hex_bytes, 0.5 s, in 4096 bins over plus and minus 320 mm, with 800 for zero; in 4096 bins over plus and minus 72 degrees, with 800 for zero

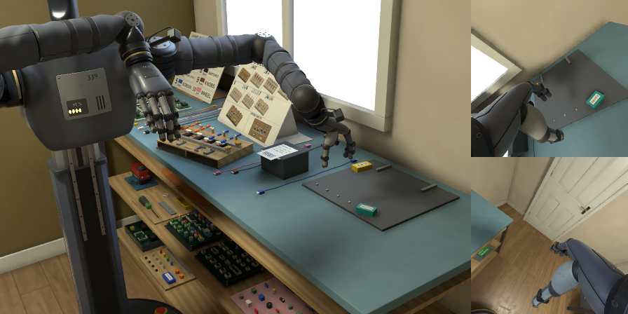R -174 375 1054, 0 100 0, 52 0 -85, 96, tips 15 -12 123, 21 106 124, 4 106 125, -13 107 122, -28 104 102. L 256 599 1346, 1 100 0, -81 1 -58, 75, tips 15 -1 124, 23 -92 125, 6 -91 125, -10 -40 66, -22 -39 60. Base. Camera 1544, -2 40 92, 100 5 0

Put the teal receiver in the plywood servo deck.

800800800800800800000800800800800800800800800800800800800800800800A1B7B89487F17F06677BA8007D2800800841801800833800800800800800800800800800800
